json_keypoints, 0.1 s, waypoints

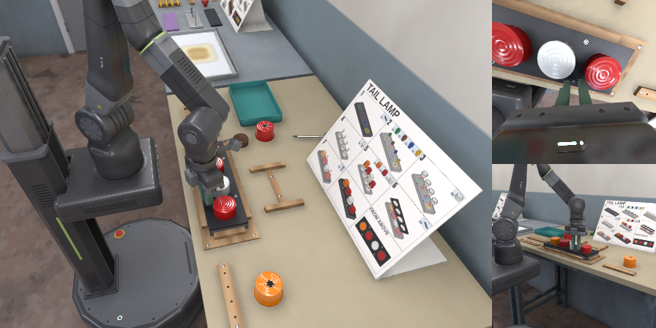R 293 -269 57, 0 1 -100, 34 -94 -1, 15. Base. Camera 236 -892 760, 18 70 -69, 97 -25 0
{"arm": {"points": [293.2, -269.8, 176.7, 287.1, -252.5, 56.8, 299.3, -285.4, 56.6]}, "base": [0.0, 0.0, 0.000]}

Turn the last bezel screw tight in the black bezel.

{"arm": {"points": [292.6, -269.5, 237.8, 279.4, -233.7, 118.0, 306.2, -303.9, 117.6]}, "base": [0.6, 0.3, 0.000]}
